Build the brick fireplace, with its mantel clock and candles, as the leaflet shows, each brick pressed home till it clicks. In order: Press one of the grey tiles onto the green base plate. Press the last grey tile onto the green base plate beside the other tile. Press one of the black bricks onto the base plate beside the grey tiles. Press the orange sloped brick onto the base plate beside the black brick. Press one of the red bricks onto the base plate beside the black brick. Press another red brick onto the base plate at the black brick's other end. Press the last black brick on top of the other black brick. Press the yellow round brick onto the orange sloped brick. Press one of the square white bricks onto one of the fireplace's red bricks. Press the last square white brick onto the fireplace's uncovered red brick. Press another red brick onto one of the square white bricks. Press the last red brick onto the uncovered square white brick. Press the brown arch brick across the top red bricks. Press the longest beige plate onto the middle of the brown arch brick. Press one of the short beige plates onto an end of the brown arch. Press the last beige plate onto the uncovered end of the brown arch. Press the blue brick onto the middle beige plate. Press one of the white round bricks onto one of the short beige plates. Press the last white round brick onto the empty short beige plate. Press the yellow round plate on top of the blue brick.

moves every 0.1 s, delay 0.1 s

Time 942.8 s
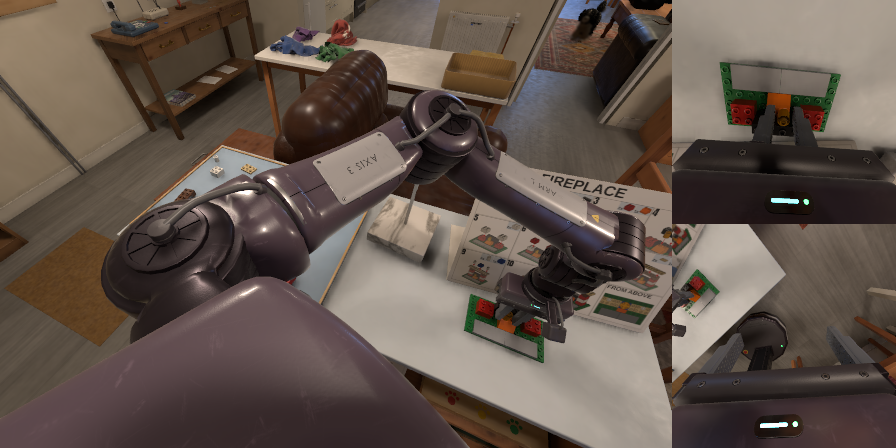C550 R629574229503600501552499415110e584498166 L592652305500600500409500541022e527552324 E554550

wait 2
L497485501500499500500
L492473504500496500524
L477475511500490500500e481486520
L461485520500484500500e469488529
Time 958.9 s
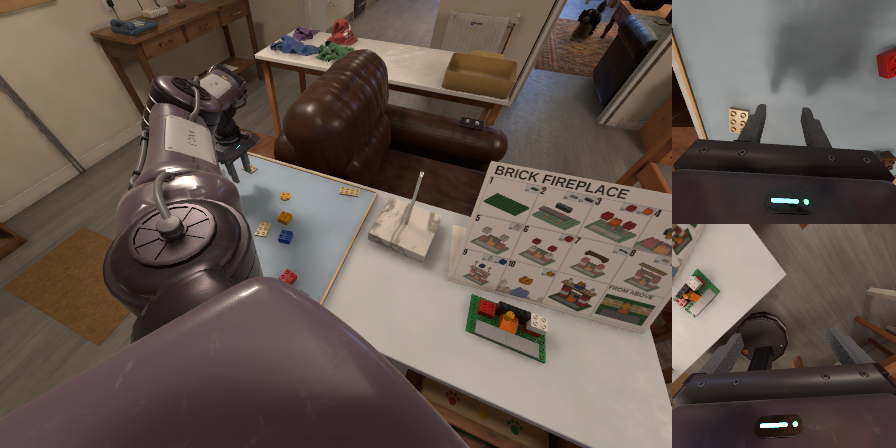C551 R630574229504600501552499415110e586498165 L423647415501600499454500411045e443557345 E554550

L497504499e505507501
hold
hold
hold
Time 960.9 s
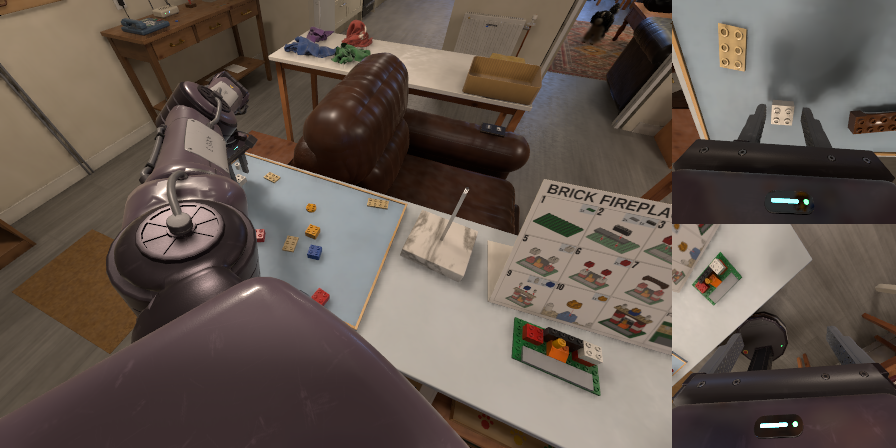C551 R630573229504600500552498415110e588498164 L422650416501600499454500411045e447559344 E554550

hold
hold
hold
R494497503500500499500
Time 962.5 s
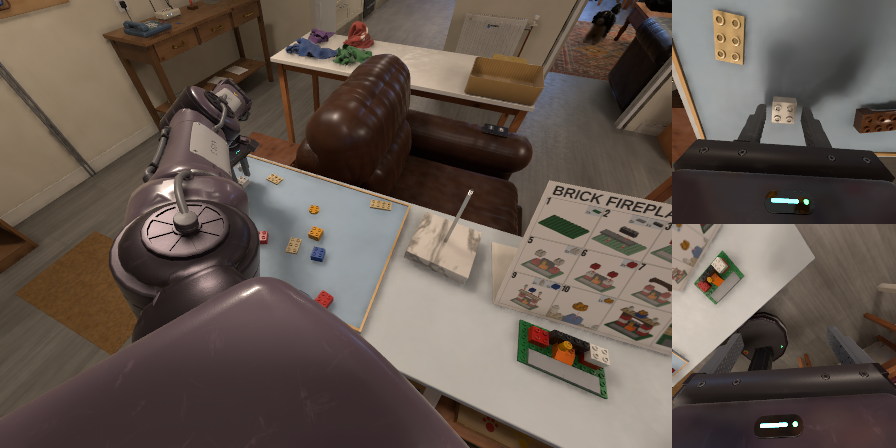C551 R630574229504600501552499414110e586498165 L422653417500600500454500411045e446561346 E554550

L500504498
L500502498
L501501498
hold
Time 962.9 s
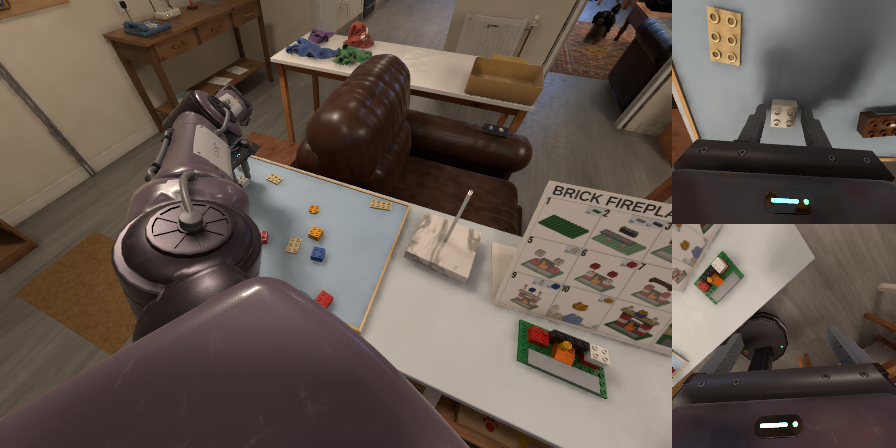C551 R630574229504600501552499414110e586498165 L422655417500600500454500411045e446562346 E554550

hold
L500498498500500500460
L500498498500500500460
L500498498501500500460
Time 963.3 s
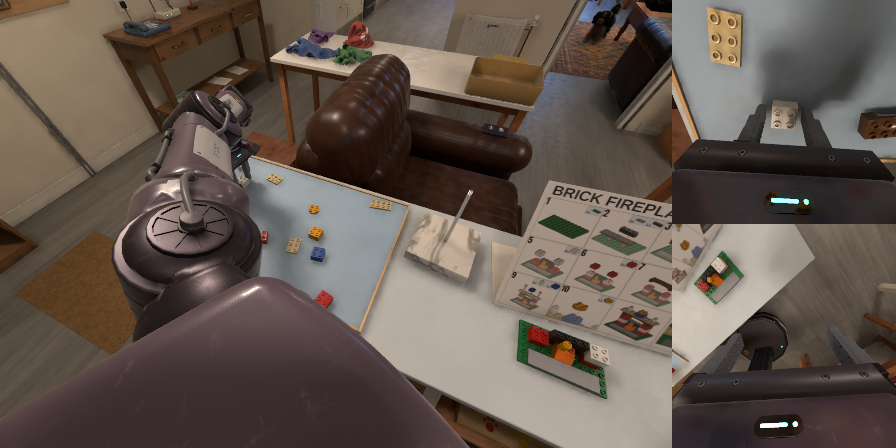C551 R630574229504600501552499414110e586498165 L422655417500600500454500411045e446563346 E554550

hold
L500499498500500500466
L500499498
hold
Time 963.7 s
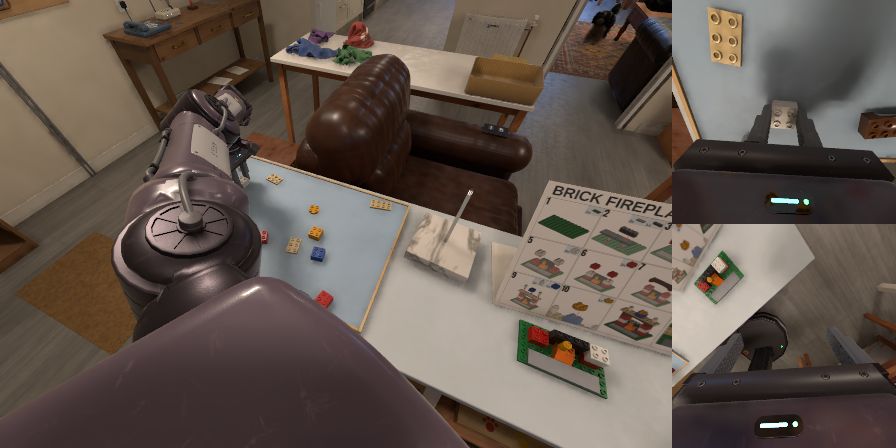C551 R630574229504600501552499414110e586498165 L422655417500600500454500411030e446562346 E554550

hold
hold
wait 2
L505487495
L511477490
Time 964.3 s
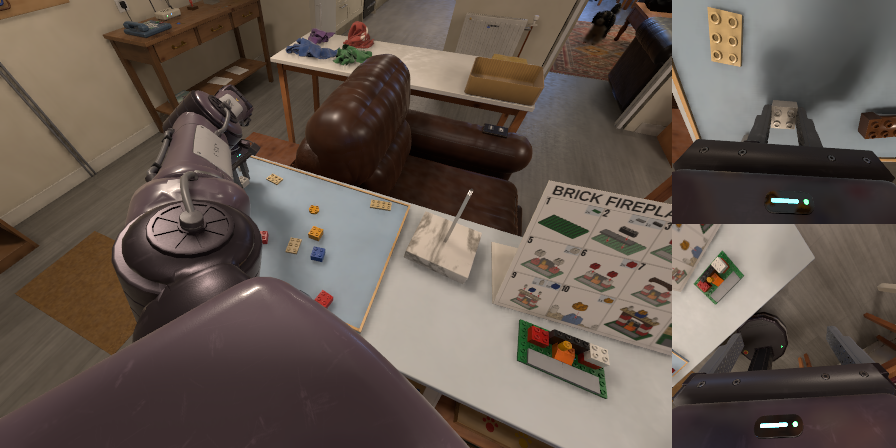C551 R630574229504600501552499414110e586498165 L422655417500600500454500411030e446563346 E554550

L522478480
L534483473
L540488470
L543493469
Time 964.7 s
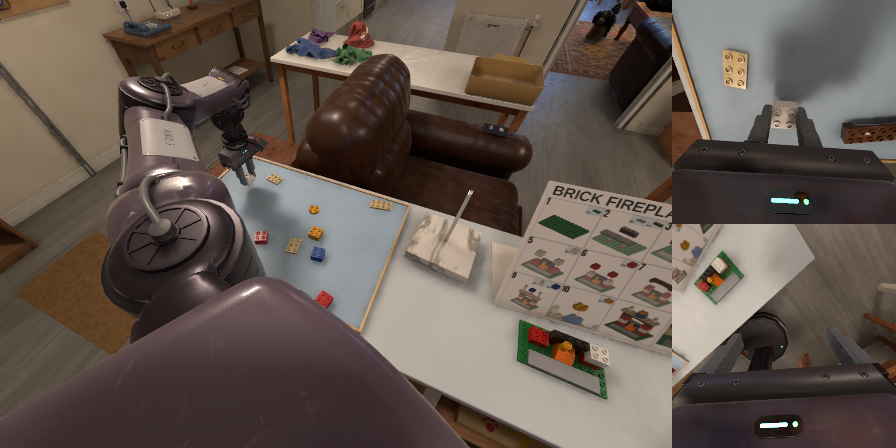C551 R630574229504600501552499414110e586498165 L432647411500600501454501411030e431554339 E554550

L545497470
L545498470499499500500
L545498469
L544497468
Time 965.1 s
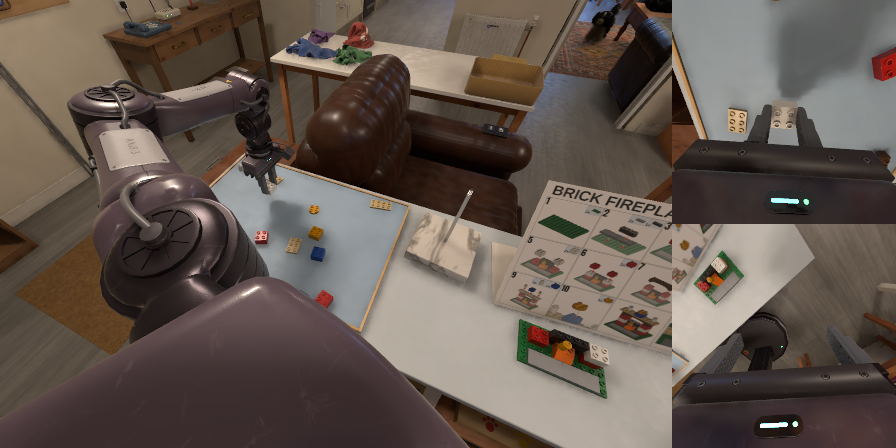C551 R630574230504600501552499414110e586498165 L451645398499600500454500411030e423555334 E554550

L543497468
L544497469
L545497469500500499500
L544498469
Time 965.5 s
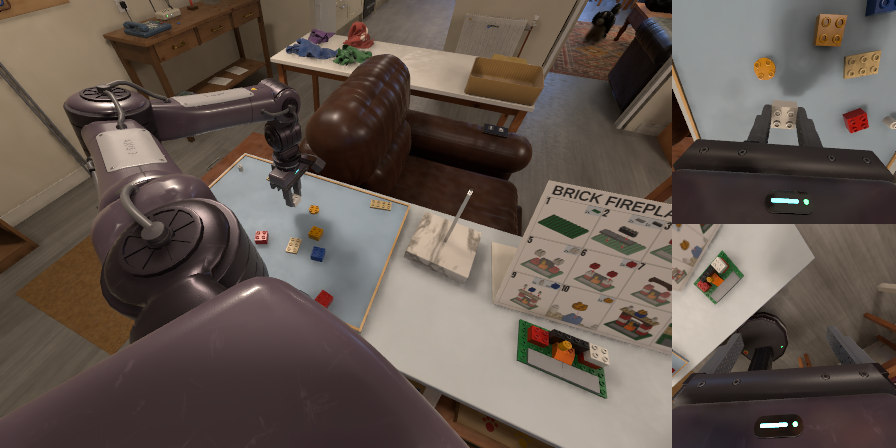C551 R630574230504600501552499414110e586498165 L471644385500600500454500411030e423554334 E554550

L544498469
L544497469500499500500
L544497470
Re501500502 L544497470e528494516
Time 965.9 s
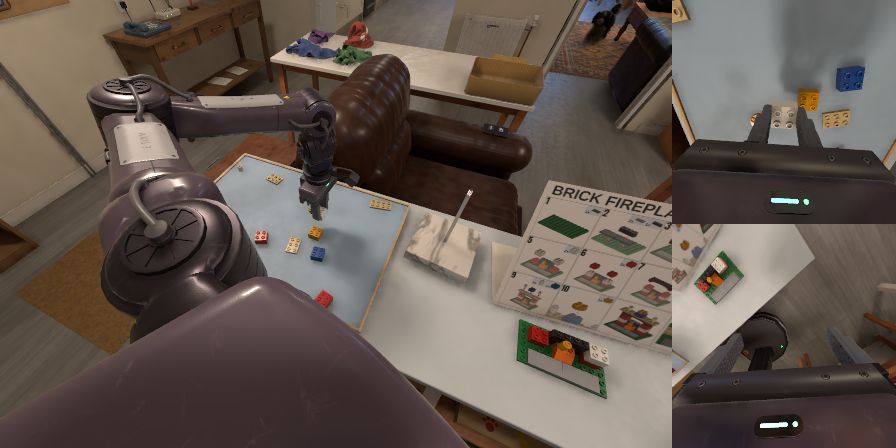C551 R629574230504600501552499414110e586498165 L491644372500600501455501411030e429554338 E554550

L544497469e532492516
L544496470e534492516
L543498468e538495515
L543498469e541495513
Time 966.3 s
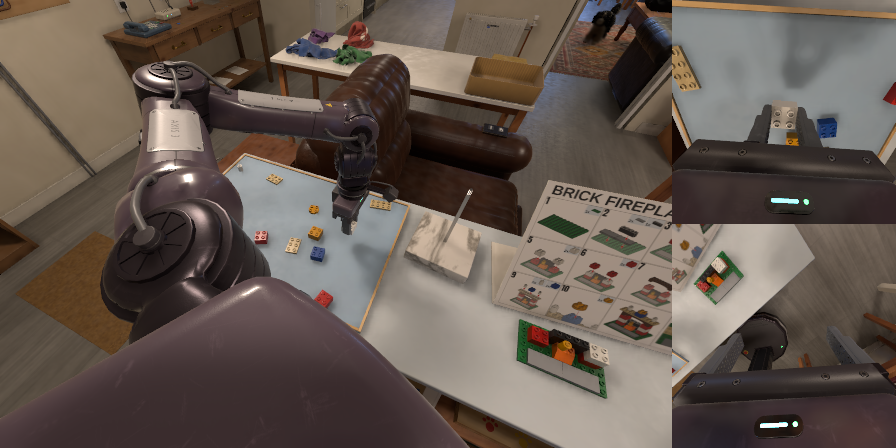C551 R629574230504600501552499414110e585498165 L510643359500600501455501410030e442551345 E554550

L544497469e544494511
L544497470500499499500e546495508
L544497470e550496504
L544497469e551493501
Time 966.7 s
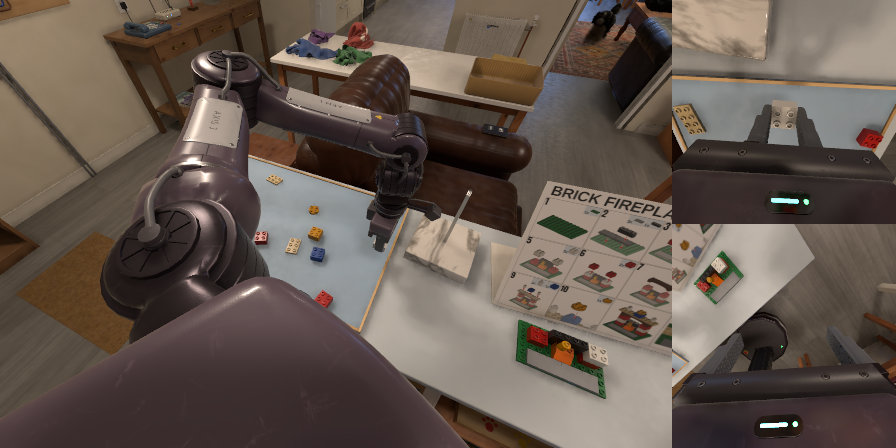C551 R629575230504600501552499414110e585499165 L530643346500600501456501410030e461549350 E554550

L543497470499500500500e552492497
L543497470e552493493
L543498470e550497490
L544497470e550500486
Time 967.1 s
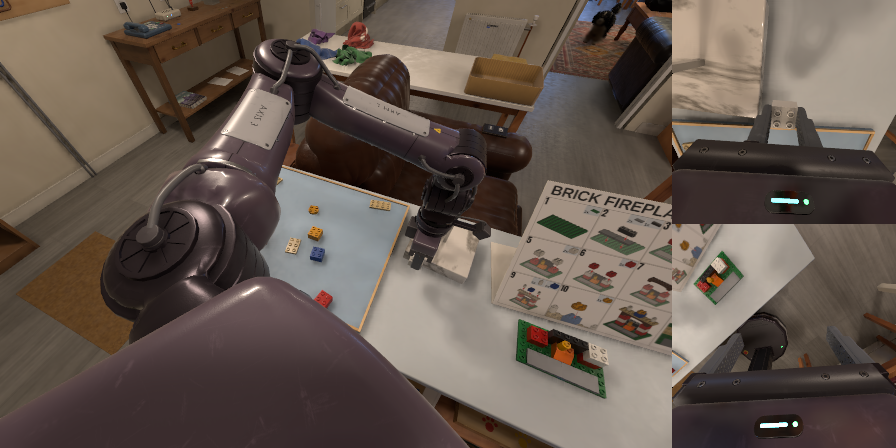C551 R629574230504600501552499414110e585498165 L549642333500600500456500410030e483546349 E554550

L543497470e550494481
L543497470e549493477
L543497470501499499500e547499474
L543497470e545504471
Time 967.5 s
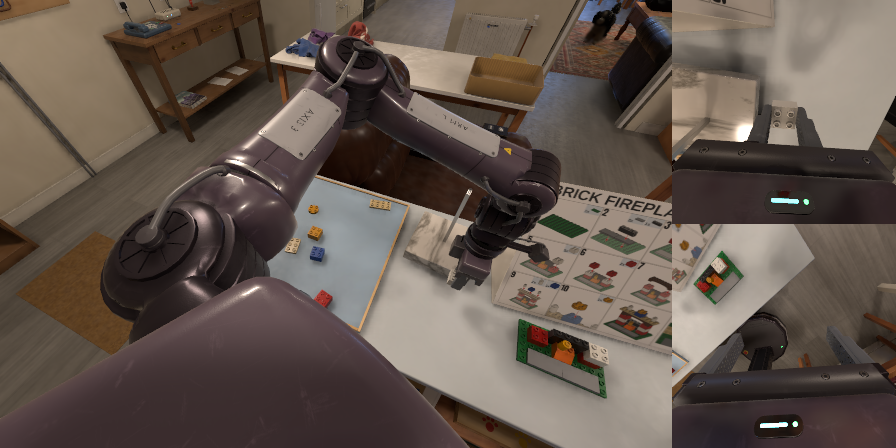C551 R629574229504600501552499414110e585498165 L569640321500600500456500410030e504543342 E554550

L543498471e541504469
L543497471e540504464
L542498470
L541499471
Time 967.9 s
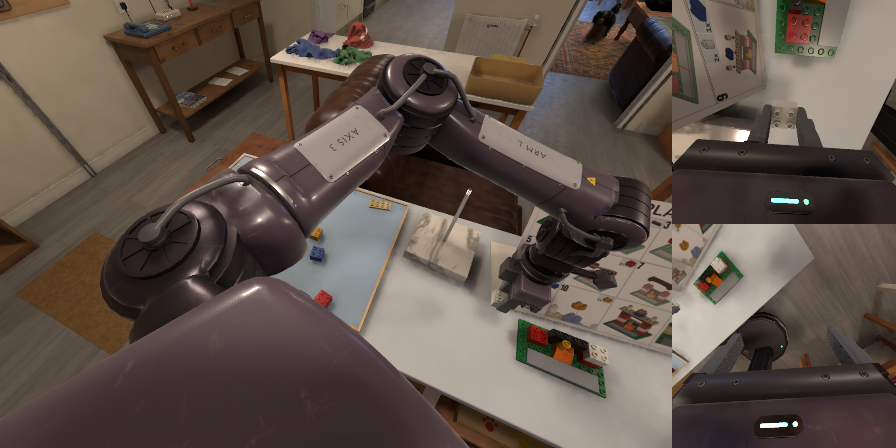C550 R629574229504600501552499414110e584498165 L589639308500600500457500410030e522544328 E554550

L536502475
L528505481500499499500
L517507488
L506508496
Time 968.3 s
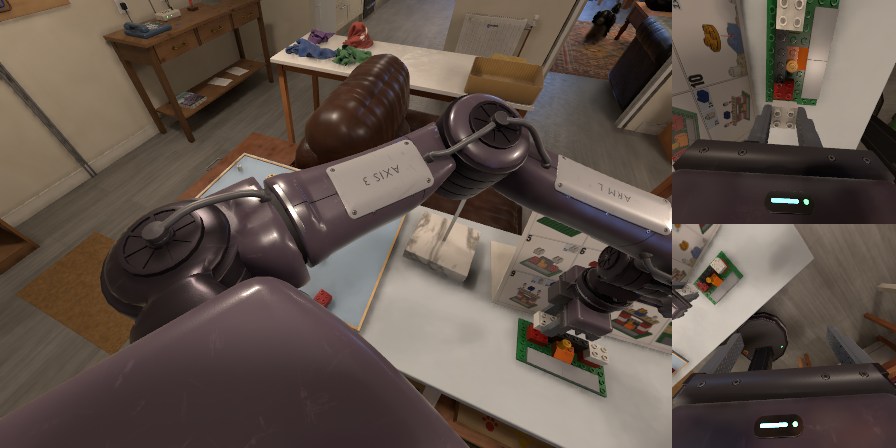C550 R629574230504600501552499414110e584498166 L605640297500600500458500409030e535548311 E554550

L500505500
hold
hold
L498499499
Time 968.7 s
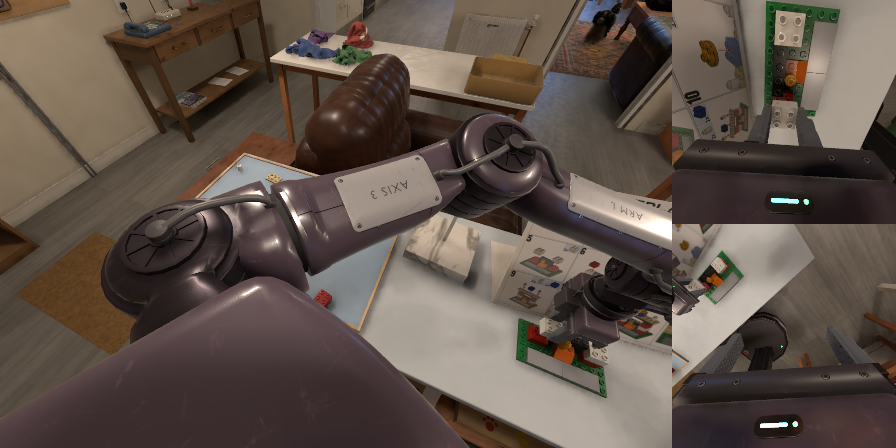C550 R629574230504600501552499414110e584498166 L608643296500600500458500409030e537550308 E554550

hold
hold
L497499501
L496500502
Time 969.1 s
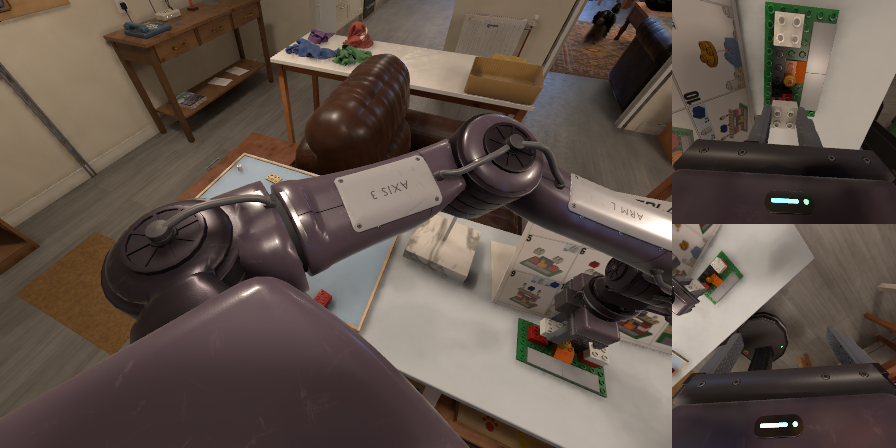C550 R629574230504600501552499414110e584498166 L608643296500600501458501409030e537550308 E554550

L496500503
hold
hold
hold
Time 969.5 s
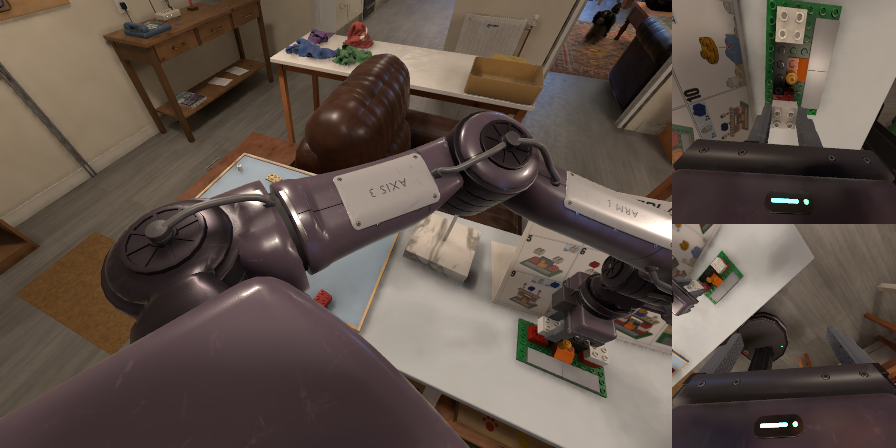C550 R629574230504600501552499414110e584498165 L607643296500600500458500409030e537550309 E554550

R498499500 L499505500
L500511500500501500500
L501511500
L500508500
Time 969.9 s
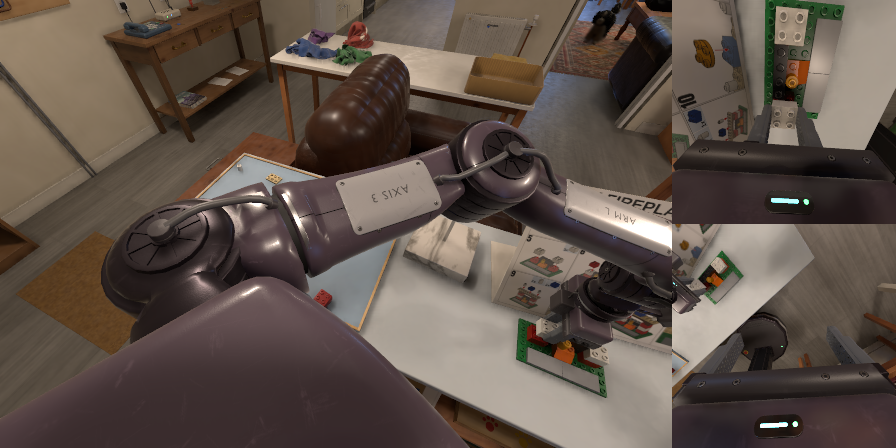C550 R629574230504600501552499414110e584498166 L608646296500600500457500410030e537552307 E554550

L498506500
L498504500
L498504500
L497504500
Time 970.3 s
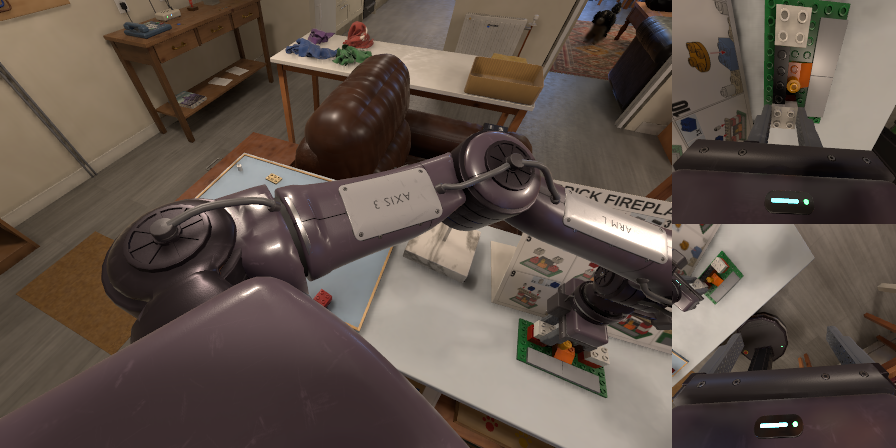C550 R629574230504600501552499414110e584498166 L608649296500600500457500410030e538554306 E554550

L497507500
L497510500
L497509500
hold
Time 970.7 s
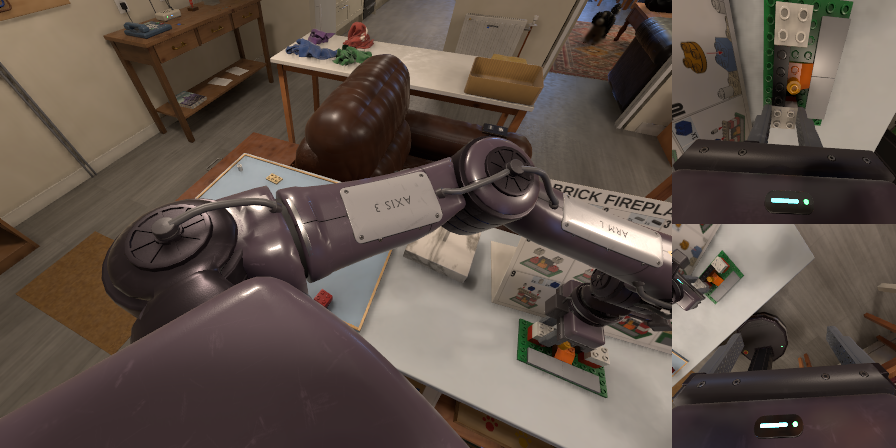C550 R629574230504600501552499414110e585498166 L609650297501600501457501410030e539555306 E554550

hold
L497504500
L497501500499500501510
L497500500499500501507
